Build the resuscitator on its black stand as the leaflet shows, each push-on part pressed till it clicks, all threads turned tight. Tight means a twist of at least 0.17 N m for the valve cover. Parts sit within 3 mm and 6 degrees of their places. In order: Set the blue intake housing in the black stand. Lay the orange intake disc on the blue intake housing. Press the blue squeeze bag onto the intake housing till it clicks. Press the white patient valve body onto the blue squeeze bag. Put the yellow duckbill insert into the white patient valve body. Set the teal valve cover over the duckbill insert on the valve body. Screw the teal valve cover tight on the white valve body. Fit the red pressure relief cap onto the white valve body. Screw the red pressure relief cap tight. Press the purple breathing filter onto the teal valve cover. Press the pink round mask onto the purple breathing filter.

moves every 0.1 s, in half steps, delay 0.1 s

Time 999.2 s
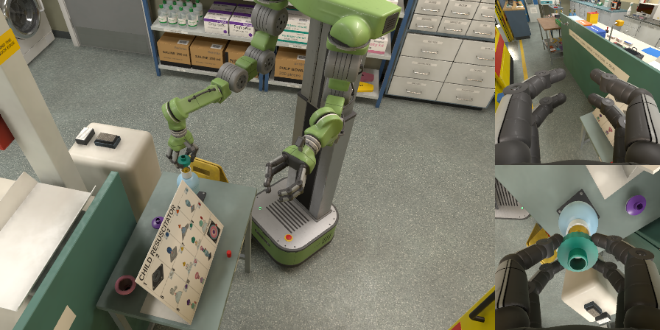C547 R439780517500600501426501432033t519475646i518524646m482525646r482476646e487723577 L520701419441528424421500562030t519523646i518478646m482477646r482523647e575736520

Ri502481494m502480493r502518494
R500498504498500500500i502481494m502480493r502518494
Ri502481494m502480493r502518494
Ri502481493m502480493r502518494
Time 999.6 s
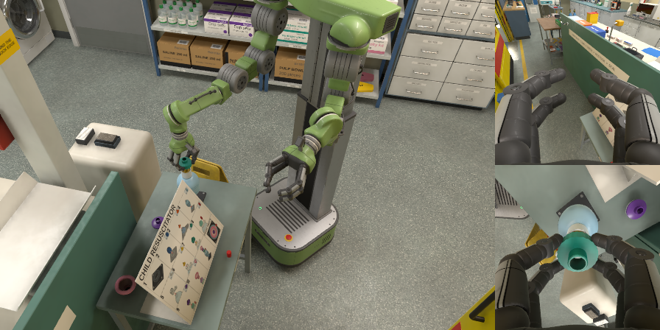C547 R440780517500600501427501432033t519475646i518524646m482525646r482476646e487723578 L520701419441527424421500562030t519523646i518478646m482477646r482523647e575736520

Ri502481493m502480493r502518494
Ri502481493m502480493r502518494
R500498502t499513496i502481494m502480493r502518494
Ri502482494m502480493r502518494
R500498504i502482494m502480493r502518494
Ri502482494m502480493r502518494
Ri502482494m502480493r502518494
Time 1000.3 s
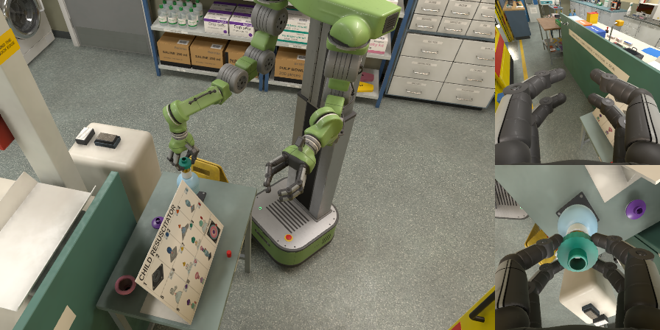C547 R440780517500600501427501432033t518475646i518524646m482525646r482476646e487723578 L520701419441527424421500562030t519523646i518478646m482477646r482523647e575736520

R502500502i502482494m502480493r502518494
R502508502i502482494m502480493r502518494
R502516502i502482494m502480493r502518494
R502526504i502482494m502480493r502518494
R502530504i502481494m502480493r502518494
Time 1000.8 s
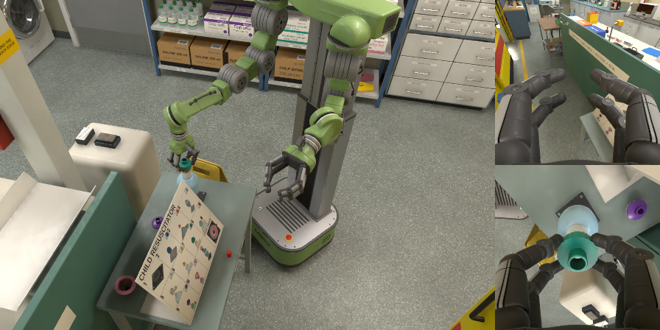C547 R440783517500600501427501432033t518475646i518524646m482525646r482476646e487725578 L520701419441528424421500562030t519523646i518478646m482477646r482523647e575736520

R502524504i502481494m502480493r502518494
R500514502i502482494m502480493r502518494
R500510502i502482494m502480494r502518494
R502508502i502481494m502480494r502518494
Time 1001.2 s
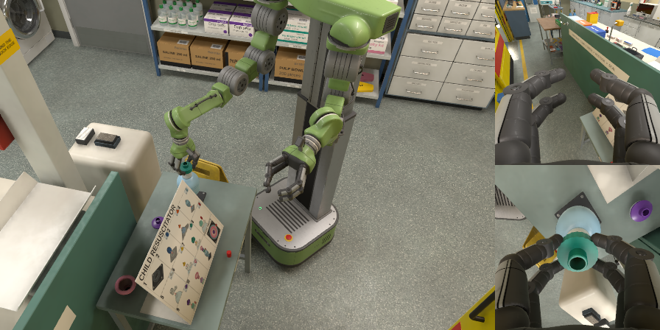C547 R440788517500600501427501432033t518475646i518524646m482525646r482476646e487726578 L520701419441527424421500562030t519523646i518478646m482477646r482523647e575736520

R502508504i502481494m502480493r502518494
R502508504498500500500i502481494m502480493r502518494
Ri502482494m502480493r502519494
R502504504i502482494m502480494r502519494
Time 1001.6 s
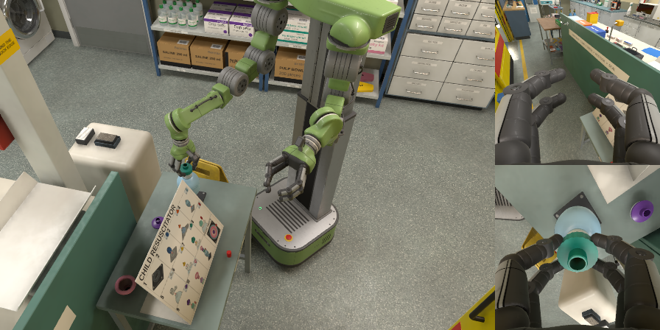C547 R440789517500600500427500432033t518475646i518524646m482525646r482476646e487727578 L520701419441527424421500562030t519523646i518478646m482477646r482523647e575736520

Ri502482494m502480494r502518494
Ri502482494m502480494r502518494
R502504502500506500500i502482494m502480493r502518494
R502504502500544500500i502482494m502480493r502518494
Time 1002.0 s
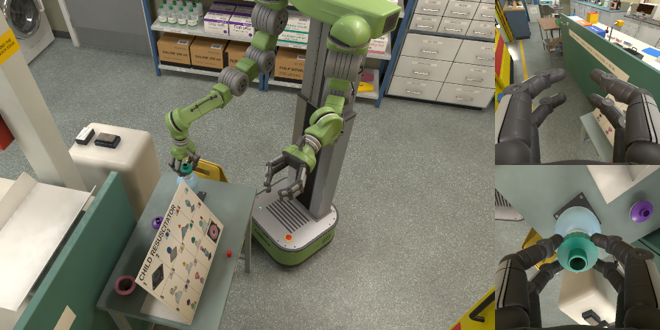C547 R440789517500600500427500432033t518475646i518524646m482525646r482476646e487727578 L521701419441527424421500562030t519523646i518478646m482477646r482523647e575736520

R502504504500582500500i502482494m502480493r502518494
R502504504500602500500i502482494m502480494r502518494
R500504502500608500500i502482494m502480494r502518494e496488496
R500502502500608498500i502482494m502480494r502518494
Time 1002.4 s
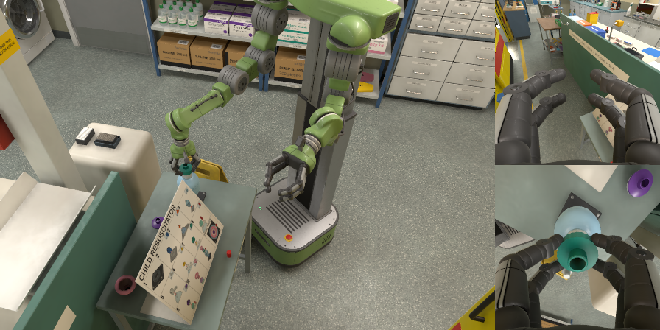C547 R440789517500600500401500484033t518475646i518524646m482525646r482476646e487724578 L521701419441527424421500562030t519523646i518478646m482477646r482523647e575736520

R502502504500608498500i502482494m502480493r502518494
R502502504500608500500i502482494m502480493r502518494e500490500
R502502502500608500500i502482494m502480493r502518494
R502502502500608500500i502482494m502480494r502518494
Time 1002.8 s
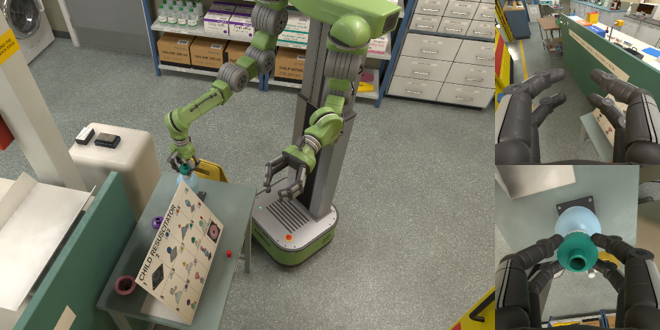C547 R440789517500600500419500558033t518475646i518524646m482525646r482476646e487721578 L520701419441528424421500562030t519523646i518478646m482477646r482523647e575736520

R502502502500602500500t500510498i501486496m501485496r501514496
R502502504500572500500t500503499i500495499m500495499r500505499
R502502504500538500500t500499500i500501500m500501500r500499500
R502502504500516500500t500499500i500501500m500501500r500499500
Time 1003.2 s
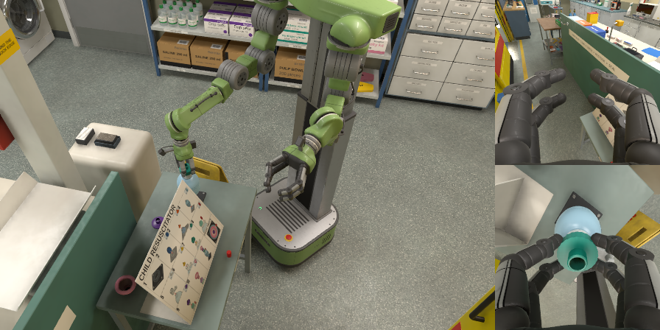C547 R440789517500600500467500594034t519475646i518525646m482526646r482475646e487719578 L521701419441527424421500562030t519523646i518478646m482477646r482523647e575736520

Rt500498500i500502500m500502500r500498500e498530498
Rt500498500i500502500m500502500r500498500
Rt500495500i500505500m500505500r500494500e498524496
Rt500495500i500506500r500494500e496520498
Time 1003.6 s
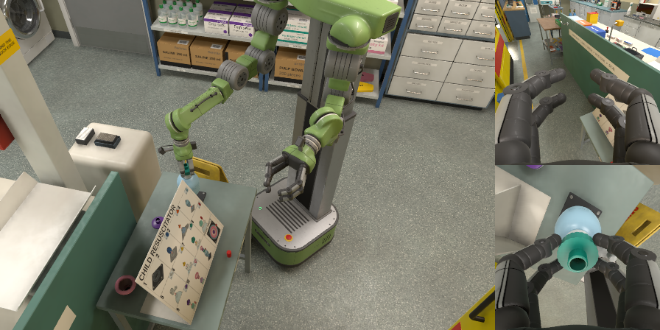C547 R440790517500600500471500596040t519472646i518527646m482528646r482473646e487720578 L520701419441528424421500562030t519523646i518478646m482477646r482523647e575736520

Re496520498
R502498504500492500500i500502500r500498500
R502498504500456500500
R500498502500416500500
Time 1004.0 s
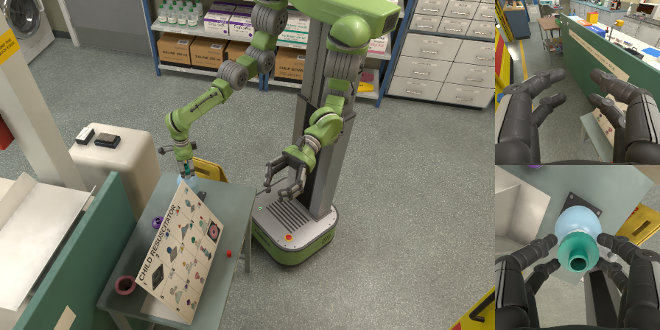C547 R440790517500600500465500594049t519468646i518532646m482532646r482468646e487720578 L520701419441527424421500562030t519523646i518478646m482477646r482523647e575736520

R500498502500396500500
R500498502500390500500
R500500502500390500500
R500498504500390500500
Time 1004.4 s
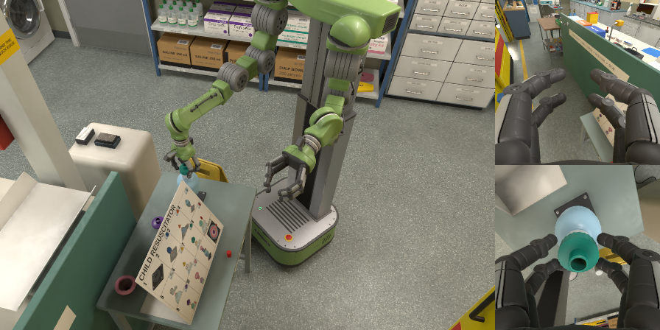C547 R440790517500600500410500544049t519468646i518532646m482532646r482468646e487723578 L520701419441528424421500562030t519523646i518478646m482477646r482523647e575736520

R502498504500392500500
R502498504500392500500
R500498502500390498500
R500500502500390498500
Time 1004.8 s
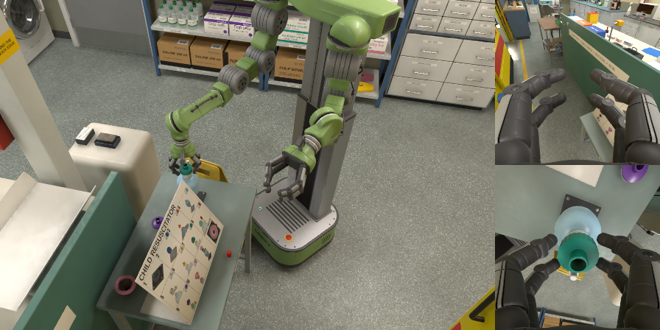C547 R440790517500600500406500466049t519468646i518532646m482532646r482468646e487726578 L520701419441527424421500562030t519523646i518478646m482477646r482523647e575736520

R500498502498392500500
R502498504498392500500
R502498504500390500500
R500498502500390500500
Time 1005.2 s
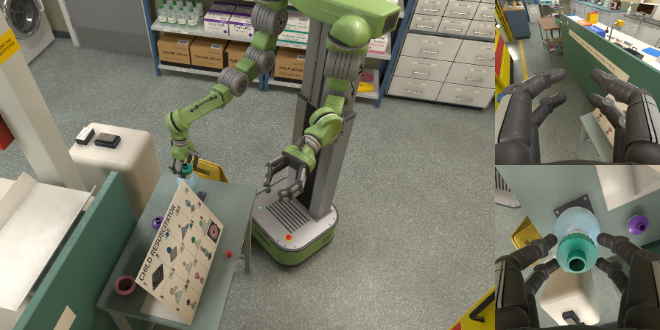C547 R440790517500600500460500409049t519468646i518532646m482532646r482468646e488729578 L520701419441528424421500562030t519523646i518478646m482477646r482523647e575736520

R500498502500392500500
R500498504500392500500
R502500502500390500500
R502500502500390500500
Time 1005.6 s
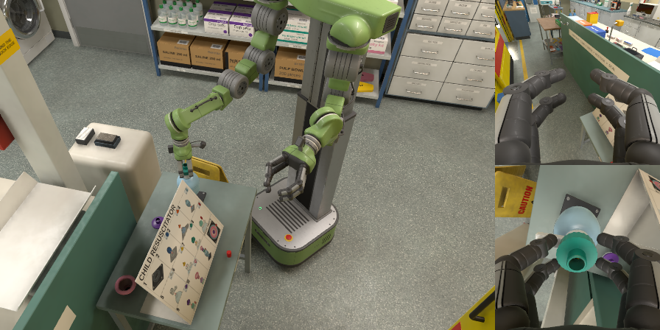C547 R440789517500600500538500407049t519468646i518532646m482532646r482468646e487731578 L520701419441528424421500562030t519523646i518478646m482477646r482523647e575736520

R502498502500390500500
R500496504500390500500
R500498504500390500500
R500498502500392500500
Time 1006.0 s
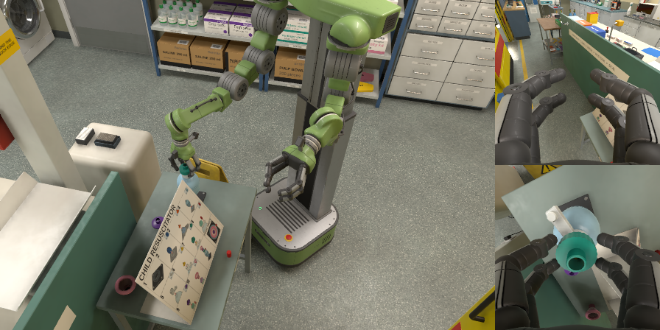C547 R440789517500600500593500464049t519468646i518532646m482532646r482468646e487733578 L520701419441527424421500562030t519523646i518478646m482477646r482523647e575736520

R502500502500392500500
R502498502498390500500
R502498504498390500500
R500498504500390500500
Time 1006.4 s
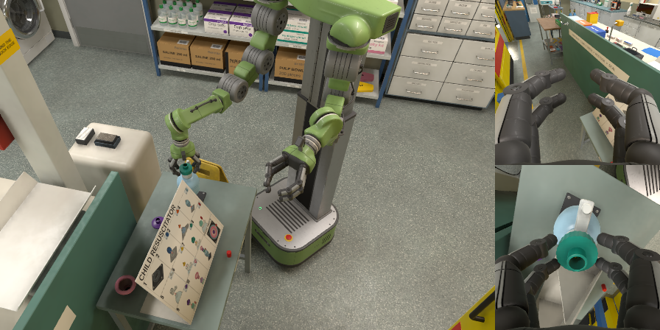C547 R440789517500600500591500542049t519468646i518532646m482532646r482468646e487736578 L520701419441528424421500562030t519523646i518478646m482477646r482523647e575736520

R500498504500392500500
R500498502500398500500t500502500i500498500m500497500r500502500
R502498502500428500500t500504500i500496500m500495500r500505500
R502498502500462500500t500504500i500496500
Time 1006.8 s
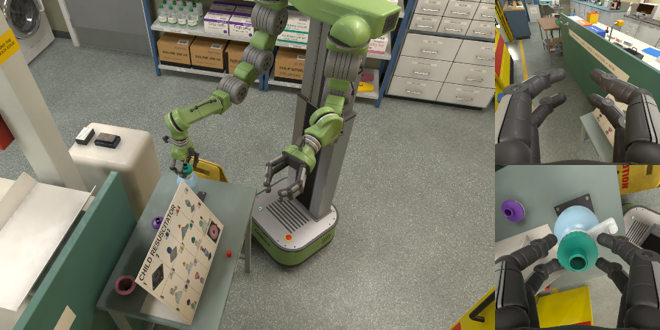C547 R440789517500600500537500593047t519468646i518532646m482531646r482468646e487737577 L520701419441527424421500562030t519523646i518478646m482477646r482523647e575736520

R502498504500486500500t500504500i500496500m500495500r500505500
Rt500504500i500496500m500495500r500505500
Rt500504500i500496500m500495500r500505500
R500500502t500499500i500499500m500501500r500504500
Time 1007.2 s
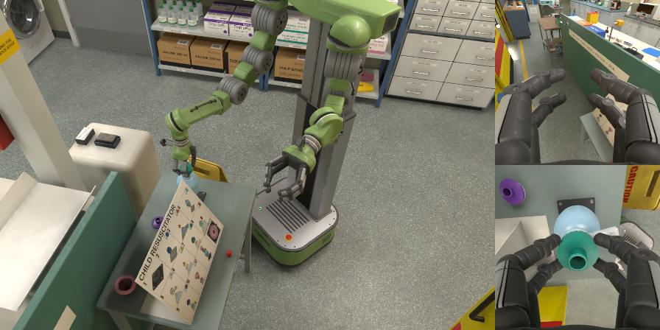C547 R440789517500600500527499596039t519472646i518528646m482527647r482474646e487737577 L520701419441527424421500562030t519523646i518478646m482477646r482523647e575736520

Rt500502499i500497499m500497499
Rt500507498i500489497m500488497r500510497e498522498
R502500504500506500500t500513497i500482495m500481495r500517495
R500498502500542500500t500510498i500486497m500485496r500514496
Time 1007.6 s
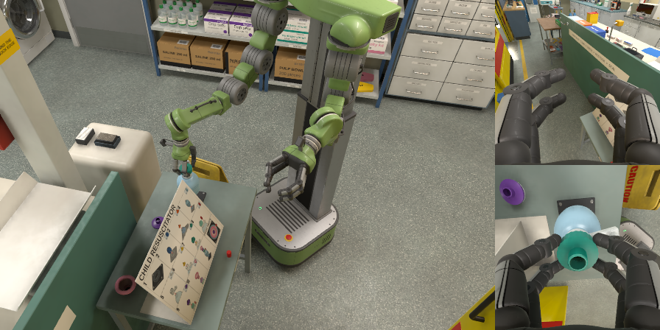C547 R440789517500600500529499596036t519474646i518526646m482525646r482476646e487738577 L520701419441527424421500562030t519523646i518478646m482477646r482523647e575736520

R500498502500584500500m500487496
R502498504500604500500
R502500504500606500500t500511497i500485495m500485495r500515495
R500500502500606502500t500512496i500483494m500483494r500517494
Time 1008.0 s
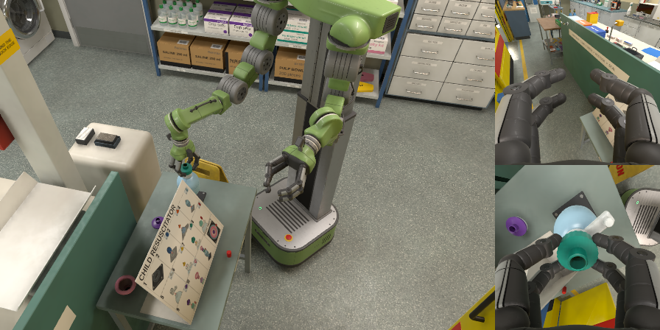C547 R440789517500600500583499556036t519474646i518526646m482524646r482477646e487736577 L520701419441527424421500562030t519523646i518478646m482477646r482523647e575736520

R500500502500606500500t500514496i500481494m500481494r500519494
R502498502500608500500m500482494
R502498504500608500500
R502500504500606500500
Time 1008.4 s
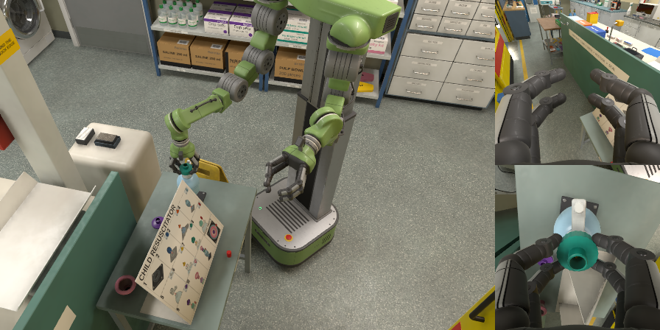C547 R440789517500600500598500481035t519474646i518525646m482524646r482477646e487733577 L520701419441528424421500562030t519523646i518478646m482477646r482523647e575736520

R502500504500606500500
R502500502500606500500
R500500502500606500500
R500500502500606500500
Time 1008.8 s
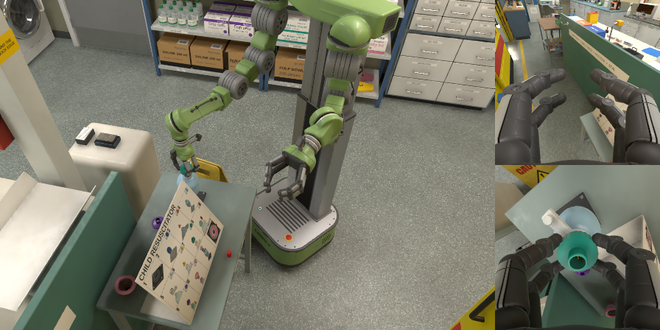C547 R440790517500600500556500417035t519474646i518525646m482524646r482477646e487730578 L520701419441527424421500562030t519523646i518478646m482477646r482523647e575736520

R502500504500608500500
R502500502498608500500
R502500502498606500500
R500500504500606500500
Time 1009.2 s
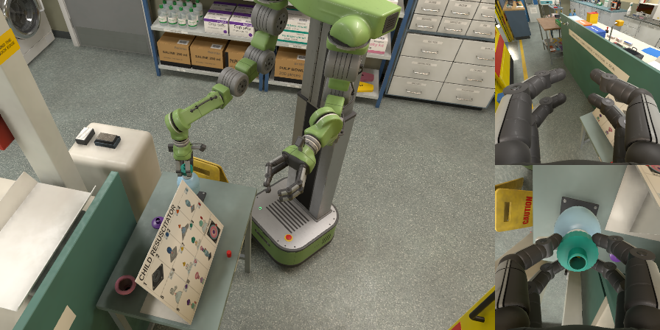C547 R440790517500600500481500402035t519474646i518525646m482524646r482477646e487727578 L520701419441527424421500562030t519523646i518478646m482477646r482523647e575736520

R500500504500606500500
R500500502500606500500
R502500502500608500500
R502500502500608500500
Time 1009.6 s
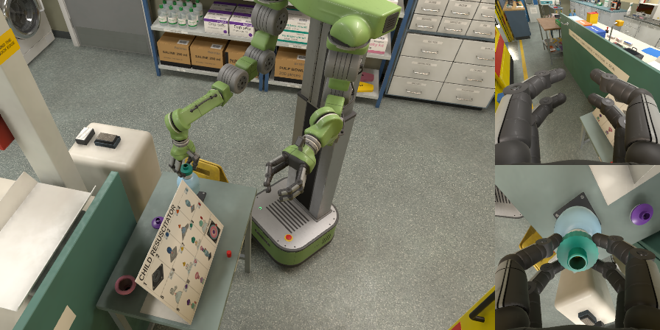C547 R440790517500600500417500444035t519474646i518525646m482524646r482477646e487723578 L520701419441527424421500562030t519523646i518478646m482477646r482523647e575736520

R502500502500606500500
R502500502500606500500
R500500504500606500500
R500500502500608500500
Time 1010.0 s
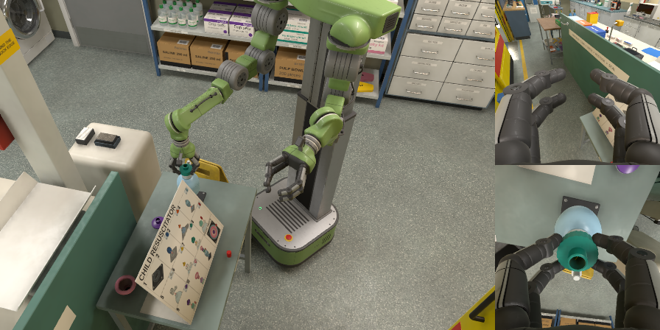C547 R440790517500600500402500519035t519474646i518525646m482524646r482477646e487718577 L520701419441527424421500562030t519523646i518478646m482477646r482523647e575736520

R502500502500608500500
R502500502500606502500
R500500502500600502500t499510497i501486496m501486496r501514495
R502502504500572500500t500503499i500495499m500495499r500505499
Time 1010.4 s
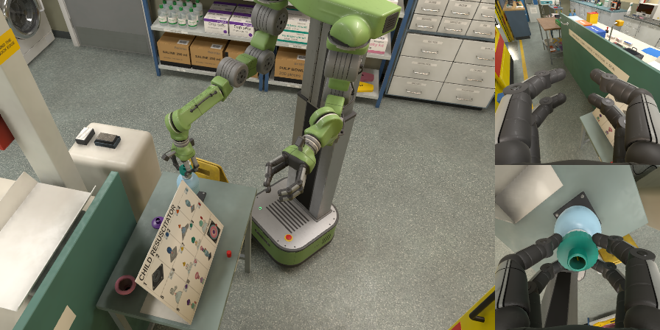C547 R440790517500600500443500582035t519474646i518525646m482524646r482477646e487716577 L520701419441527424421500562030t519523646i518478646m482477646r482523647e575736520

R502500504500538500500t500499500i500501500m500501500r500499500
R500500504500514500500t500499500i500501500m500501500r500499500
R500502502t500498500i500501500m500501500r500498500
Rt500498500i500502500m500502500r500498500
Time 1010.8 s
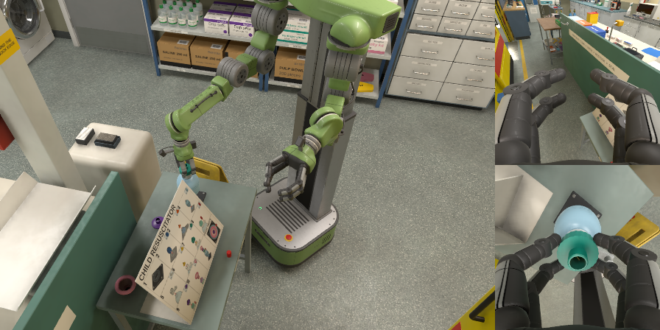C547 R440790517500600500458500591039t519472646i518528646m482526646r482475646e487716577 L520701419441527424421500562030t519523646i518478646m482477646r482523647e575736520

Rt500495500i500505500m500506500r500493500
Ri500506500m500507500r500492500
Rr500494500
Ri500501500m500502500
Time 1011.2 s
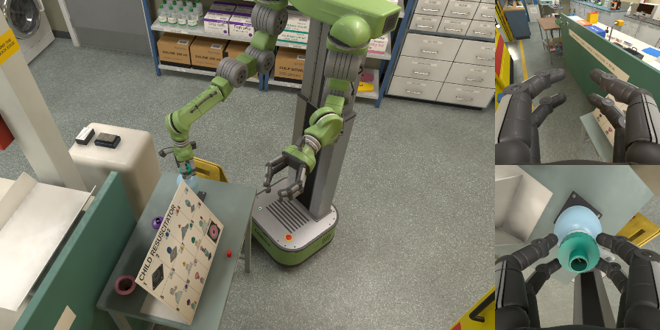C547 R440790517500600501458500591049t519468646i518533646m482532646r482468646e487716577 L520701419441528424421500562030t519523646i518478646m482477646r482523647e575736520

hold
R502498504498492500500t499500500e500508502
R500498502498456500500
R500498502500416500500
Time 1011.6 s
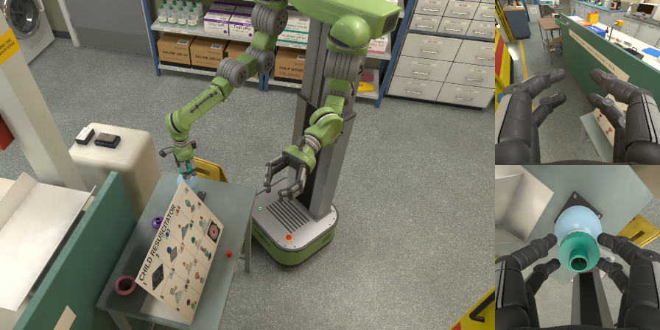C547 R440790517500600500446500584049t518468646i518532646m482533646r482467646e487717578 L520701419441528424421500562030t519523646i518478646m482477646r482523647e575737520

R500496502500396500500
R502498504500392500500
R502500504500390500500
R502500504500390500500
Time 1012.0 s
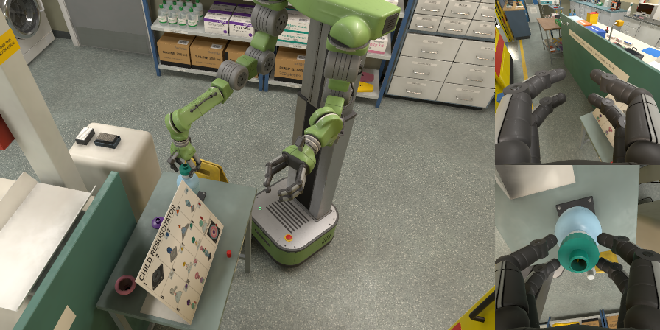C547 R440790517500600500402500522049t518468646i518532646m482533646r482467646e487720578 L520701419441528424421500562030t519523646i518478646m482477646r482523647e575736520

R500498502500392500500
R500498502500392500500
R500496502500392500500
R502498504500392498500
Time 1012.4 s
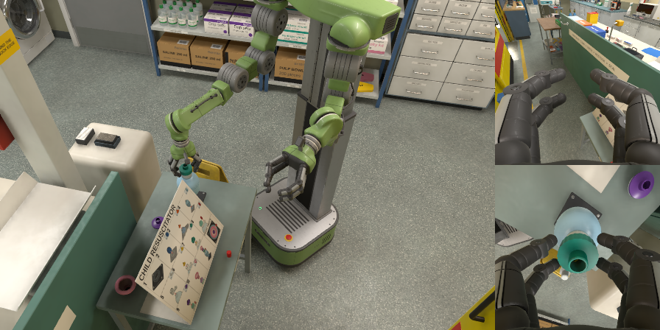C547 R440790517500600500416500445049t518468646i518532646m482533646r482467646e487723578 L520701419441528424421500562030t519523646i518478646m482477646r482523647e575736520

R502498504500392498500
R500498504500390500500
R500498502498390500500
R502500502500392500500
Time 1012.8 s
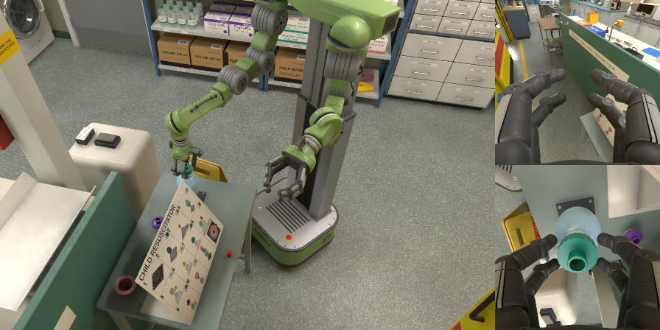C547 R440790517500600500482500402049t518468646i518532646m482533646r482467646e487726578 L520701419441527424421500562030t519523646i518478646m482477646r482523647e575736520

R500498502500392500500
R500498502500392500500
R500498504500392500500
R502500504500392500500
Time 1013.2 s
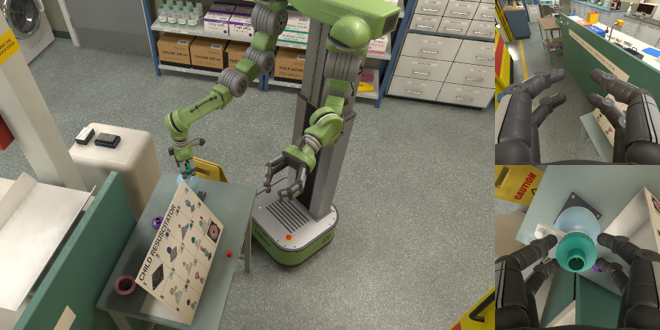C547 R440790517500600500558500418049t518468646i518532646m482533646r482467646e487729578 L520701419441528424421500562030t519523646i518478646m482477646r482523647e575736520

R502500504500390500500
R502498502500392500500
R502498502500392500500
R500498502500392500500
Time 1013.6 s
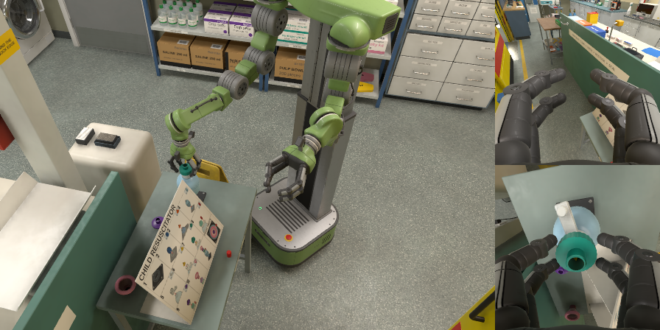C547 R440790517500600500599500485049t518468646i518532646m482533646r482467646e487732578 L520701419441527424421500562030t519523646i518478646m482477646r482523647e575736520

R500498502498392500500
R500498504500392500500
R502498504500390500500
R502498502500396500500t500502500i500498500m500498500r500503500
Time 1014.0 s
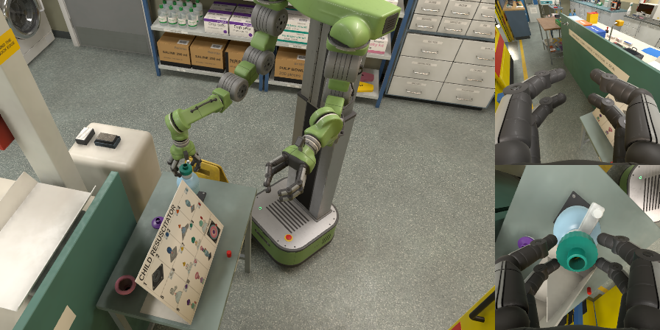C547 R440790517500600500580500561049t518468646i518532646m482533646r482467646e487734578 L520701419441528424421500562030t519523646i518478646m482477646r482523647e575736520

R500498502500428500500t500504500i500496500m500495500r500505500
R500498504500464500500t500504500
R500498504500486500500t500504500i500496500m500495500r500505500
Rt500504500i500496500m500495500r500505500
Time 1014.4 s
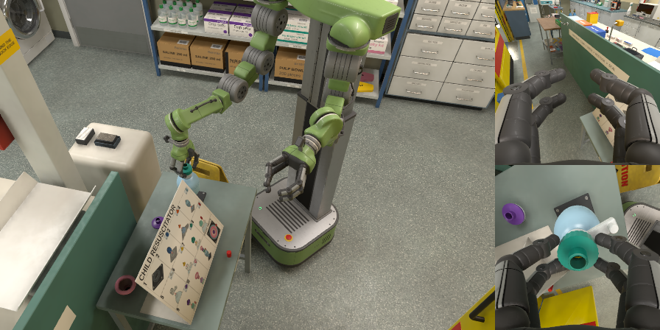C547 R440790517500600500554500584041t518472646i518529646m482528646r482472646e487735577 L520701419441528424421500562030t519523646i518478646m482477646r482523647e575736520

Rt500504500i500496500m500495500r500505500
Rt500499500i500496500m500499500r500505500e498528498
Rt500502500i500497500m500497500r500503500e498528498
Rt500508498i500490498m500489497r500510497
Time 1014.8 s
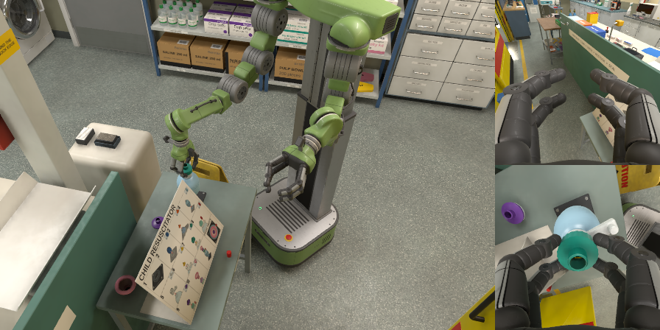C547 R440790517500600500554500584039t518472647i518527647m482527647r482475647e487736577 L520701419441527424421500562030t519523646i518478646m482477646r482523647e575736520

R502500502500508500500t500514496i500483495m500482494r500517494
R502500502500544500500t500514496i500480494m500479493r500520493
R502498504498584500500
R502498504498604500500t500513496i500481494m500481494r500518494
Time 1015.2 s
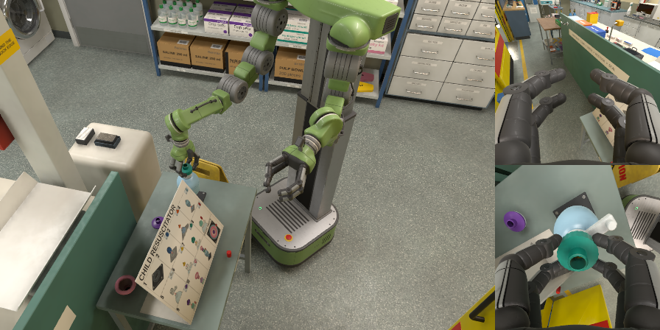C547 R440790517500600500577500564035t518474646i518525646m482524646r482477646e487735578 L520701419441528424421500562030t519523646i518478646m482477646r482523647e575736520

R500498504500606500500
R500498502500606500500
R502500502500608500500
R502498502500608500500
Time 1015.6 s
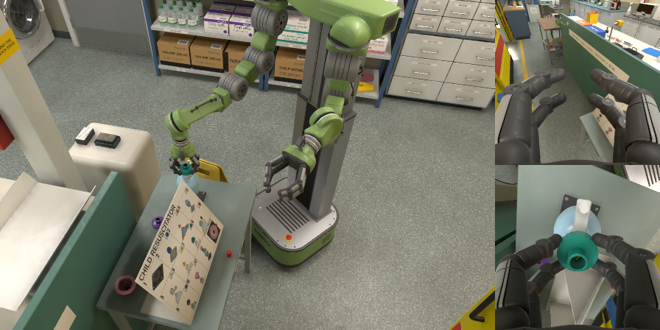C547 R440790517500600500600500490035t518474646i518525646m482524646r482477646e487732578 L520701419441527424421500562030t519523646i518478646m482477646r482523647e575736520

R502498504500606500500
R500500502500606500500
R500500502500608500500
R502500504500608500500
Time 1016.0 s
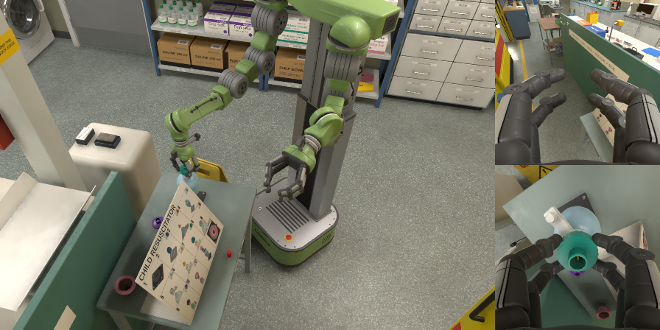C547 R440790517500600500564500423035t518474646i518525646m482524646r482477646e487729578 L520701419441527424421500562030t519523646i518478646m482477646r482523647e575736520

R502500504500608500500e500492500
R502500502500608500500
R500500502500608500500
R500500502500608500500
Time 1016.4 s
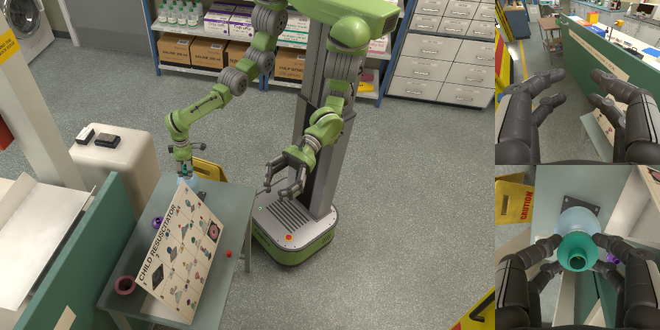C547 R440790517500600500489501401035t518474646i518525646m482524646r482477646e487726578 L520701419441527424421500562030t519523646i518478646m482477646r482523647e575737520

R502500504500608500500
R502500504500606500500
R502500504500606500500e500502500 Le498498498
R500500502500608502500
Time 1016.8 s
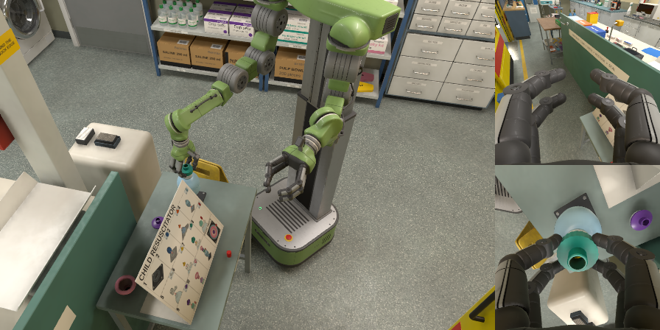C547 R440790517500600500422501437035t518474646i518525646m482524646r482477646e487724578 L520701419441528424421500562030t519523646i518478646m482477646r482523647e575737520

R500500502500608500500
R502500502500608500500
R502500502500608500500
R502500502500608500500
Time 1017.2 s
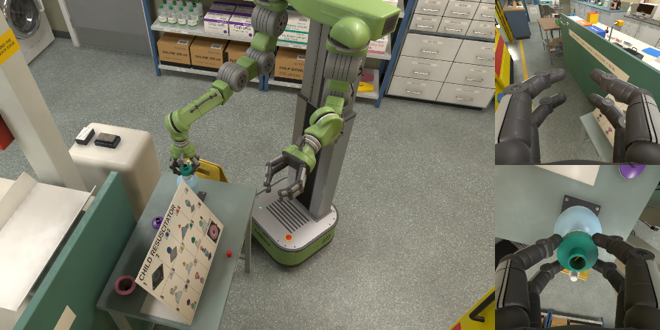C547 R440790517500600500401500512035t518474646i518525646m482524646r482477646e487720577 L520701419441527424421500562030t519523646i518478646m482477646r482523647e575737520

R500500504500606500500
R500500504500606500500
R502500502500600500500
R502500502500564500500
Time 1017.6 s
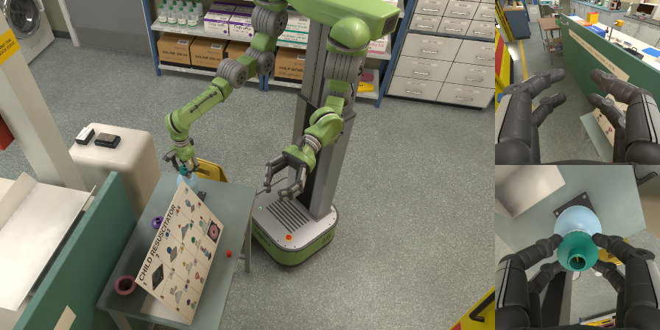C547 R440790517500600500436500577035t518474646i518525646m482524646r482477646e487717577 L520701419441527424421500562030t519523646i518478646m482477646r482523647e575737520

R502500502500526500500
hold
hold
R500502502t500510497i500486496m500486496r500513496e498510500 Le498498498
